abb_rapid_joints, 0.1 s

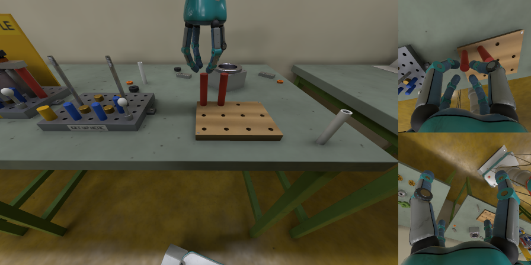R joints 95 104 -57 110 120 -115 -54, 313 -440 1195, 0 -1 -100, 0 100 -1, 126, tips 0 -73 123, 72 0 123, 0 72 123, -72 0 123. L joints 80 38 -66 90 -95 94 23, 485 119 942, 0 0 -100, 73 -69 0, 29, tips 0 21 123, 21 0 123, 0 -21 123, -21 0 123. Torso joints 430. Base. Camera 157 26 1030, 71 23 -66, 31 -95 0
T_ROB_R: MoveAbsJ [94.9,104.0,-57.3,109.6,120.2,-115.0,-54.4], vmax, fine, tool0;
T_ROB_R: g_MoveTo 126.1;
T_ROB_R: Set_thumb [0.0,-72.6,123.2];
T_ROB_R: Set_index [72.4,0.0,123.3];
T_ROB_R: Set_middle [0.0,72.4,123.3];
T_ROB_R: Set_ring [-72.4,0.0,123.3];
T_ROB_L: MoveAbsJ [79.7,38.1,-65.8,90.2,-94.7,93.6,23.5], vmax, fine, tool0;
T_ROB_L: g_MoveTo 28.9;
T_ROB_L: Set_thumb [0.0,21.1,122.8];
T_ROB_L: Set_index [21.0,0.0,123.4];
T_ROB_L: Set_middle [0.0,-21.2,123.3];
T_ROB_L: Set_ring [-20.8,0.0,123.4];
Set_torso [429.8];
Set_base [0.0,0.0,0.0];

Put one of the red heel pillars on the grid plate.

T_ROB_L: MoveAbsJ [78.2,37.8,-66.7,90.4,-96.1,92.2,23.5], vmax, fine, tool0;
T_ROB_L: g_MoveTo 35.7;
T_ROB_L: Set_thumb [0.0,24.5,122.8];
T_ROB_L: Set_index [24.6,0.0,123.3];
T_ROB_L: Set_middle [0.0,-24.7,123.3];
T_ROB_L: Set_ring [-24.4,0.0,123.4];
Set_base [-0.2,0.0,0.0];
